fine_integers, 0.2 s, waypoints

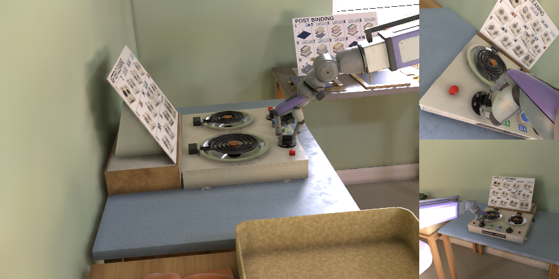R 669 7 89, -1 0 -100, 100 -9 -1, 7, tips 15 28 122, 15 68 123, 7 32 72, -8 29 66, -17 30 57. Base. Camera 737 1356 662, 11 -91 -39, -99 -9 -8
66867,704,8870,-23120,-21171,22,728,1496,2752,12168,1504,6755,12273,691,3206,7243,-799,2851,6604,-1676,3033,5726,0,0,0

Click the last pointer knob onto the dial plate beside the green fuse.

66989,761,9542,-23116,-21174,17,0,2009,6672,10019,2388,2299,10196,691,3194,6975,-802,2843,6323,-1673,3131,5735,1,1,1
